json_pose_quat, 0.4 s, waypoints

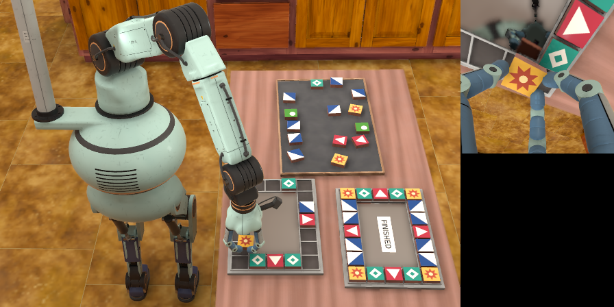R -440 -358 820, -1 0 -100, -100 3 1, 33, tips 0 -44 147, 13 8 147, -13 8 146. Base. Camera -1450 -435 2104, 72 7 -69, 6 -100 -4
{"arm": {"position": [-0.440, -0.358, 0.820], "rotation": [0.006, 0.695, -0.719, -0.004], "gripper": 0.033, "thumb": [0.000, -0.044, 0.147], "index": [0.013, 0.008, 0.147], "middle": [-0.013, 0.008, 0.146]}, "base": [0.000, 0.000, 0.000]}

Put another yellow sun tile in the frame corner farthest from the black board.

{"arm": {"position": [-0.475, -0.345, 0.806], "rotation": [0.008, 0.715, -0.699, -0.005], "gripper": 0.019, "thumb": [0.000, -0.035, 0.146], "index": [0.010, 0.003, 0.145], "middle": [-0.010, 0.003, 0.144]}}
